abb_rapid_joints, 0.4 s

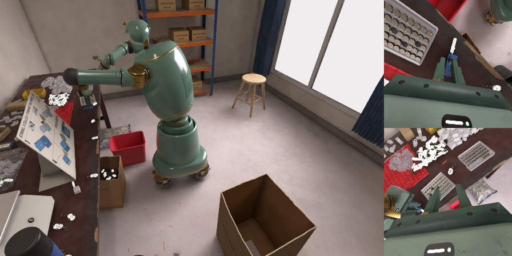R joints 114 12 -92 108 81 -105 -57, 601 36 863, 70 11 -70, 15 -99 -1, 38. L joints 124 38 -117 100 -107 83 -84, 574 196 746, 1 0 -100, -88 48 -1, 16. Torso joints 124. Base. Camera -431 1236 1450, 20 -78 -59, -97 -24 0
T_ROB_R: MoveAbsJ [114.4,11.6,-91.6,108.0,80.9,-105.3,-56.6], vmax, fine, tool0;
T_ROB_R: g_MoveTo 38.4;
T_ROB_L: MoveAbsJ [124.4,37.9,-116.9,100.4,-106.9,82.9,-83.6], vmax, fine, tool0;
T_ROB_L: g_MoveTo 15.8;
Set_torso [124.0];
Set_base [0.0,0.0,0.0];

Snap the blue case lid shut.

T_ROB_R: MoveAbsJ [109.2,11.5,-90.3,108.6,71.3,-93.1,-73.4], vmax, fine, tool0;
T_ROB_L: MoveAbsJ [123.2,41.8,-114.1,95.9,-98.9,83.6,-93.9], vmax, fine, tool0;
T_ROB_L: g_MoveTo 12.9;
Set_base [0.0,-0.1,0.0];
